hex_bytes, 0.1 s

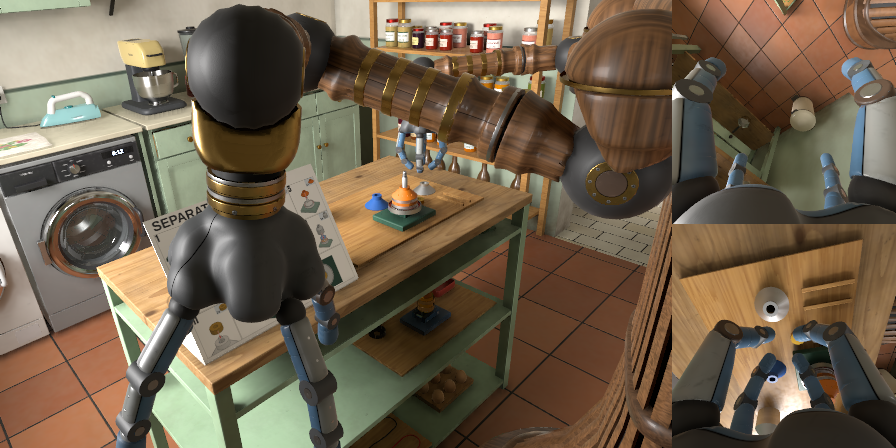R 235 552 1505, 0 100 -1, -22 -1 -97, 43, tips 0 -31 178, 31 0 179, 0 32 179, -32 0 179. L -105 334 359, -14 99 0, 69 10 72, 195, tips 0 110 179, 110 0 179, 0 -110 179, -110 0 179. Base. Camera 1491, -3 44 90, 100 6 0

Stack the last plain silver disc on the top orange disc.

82177B862800800800C77800800800800800800800800800800800800800800800800800800000800800800800800800800800800800800800800800800
